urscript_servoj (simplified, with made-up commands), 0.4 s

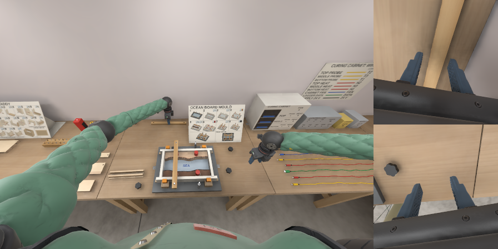R joints 92 76 -128 128 -115 62 -130, 502 -412 141, 0 0 -100, 16 -99 0, 50. L joints 61 22 -76 58 65 -77 125, 947 155 37, 0 0 -100, 100 0 0, 45. Torso joints 931. Base. Head 0 46. Camera 146 -4 831, 69 0 -72, 0 -100 0
right: servoj([1.6026, 1.3206, -2.2331, 2.2333, -1.9985, 1.0783, -2.2772])
right: rq_move(140)
left: servoj([1.0567, 0.3826, -1.3261, 1.0142, 1.1414, -1.3496, 2.1876])
left: rq_move(151)
set_torso([0.931])
set_base([0.000, 0.000, 0.0000])
set_head([-0.0012, 0.7989])

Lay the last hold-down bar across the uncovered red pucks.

right: servoj([1.6028, 1.3228, -2.2334, 2.2337, -1.9989, 1.0777, -2.2789])
left: servoj([1.0438, 0.3685, -1.3303, 0.9663, 1.1376, -1.3181, 2.1593])
set_base([0.000, 0.000, 0.0006])
set_head([-0.0002, 0.7964])
